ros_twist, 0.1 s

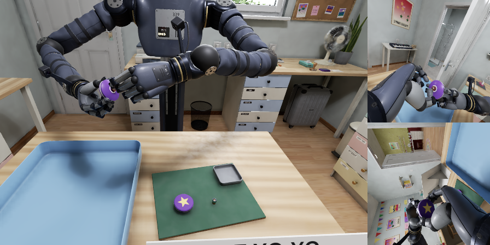R 575 -131 306, 25 83 49, 82 8 -56, 48, tips 15 17 124, 22 82 128, 6 79 125, -10 43 56, -22 42 51. L 591 -96 325, -26 -83 -50, -89 40 -21, 12, tips 18 -28 106, 18 -66 107, 6 -43 74, -10 -40 66, -22 -39 60. Base. Camera 1038 56 504, -85 2 -52, 0 100 4

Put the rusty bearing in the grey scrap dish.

right_twist: {linear: {x: 0.000, y: 0.000, z: 0.000}, angular: {x: 0.00, y: 0.00, z: 0.00}}
right_gripper: {position: 0.034}
right_thumb: {thumb_x: 0.000, thumb_y: 0.000, thumb_z: 0.000}
right_index: {index_x: 0.000, index_y: 0.000, index_z: 0.000}
right_middle: {middle_x: 0.000, middle_y: 0.000, middle_z: 0.000}
right_ring: {ring_x: 0.000, ring_y: 0.000, ring_z: 0.000}
right_little: {little_x: 0.000, little_y: 0.000, little_z: 0.000}
left_twist: {linear: {x: -0.006, y: -0.025, z: -0.021}, angular: {x: 0.00, y: 0.00, z: 0.00}}
left_gripper: {position: 0.012}
left_thumb: {thumb_x: 0.000, thumb_y: 0.000, thumb_z: 0.000}
left_index: {index_x: 0.000, index_y: 0.000, index_z: 0.000}
left_middle: {middle_x: 0.000, middle_y: 0.000, middle_z: 0.000}
left_ring: {ring_x: 0.000, ring_y: 0.000, ring_z: 0.000}
left_little: {little_x: 0.000, little_y: 0.000, little_z: 0.000}
cmd_vel: {linear: {x: 0.000, y: 0.000}, angular: {z: 0.00}}
